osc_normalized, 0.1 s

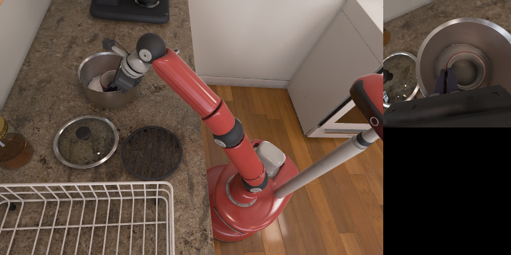R 340 -544 969, 34 -47 -81, -81 -59 0, 5. Camera 606 -81 1556, -49 -26 -83, -65 75 15

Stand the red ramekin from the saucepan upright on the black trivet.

[0.001, 0.002, 0.048, -0.031, -0.028, 0.000, 1.00]
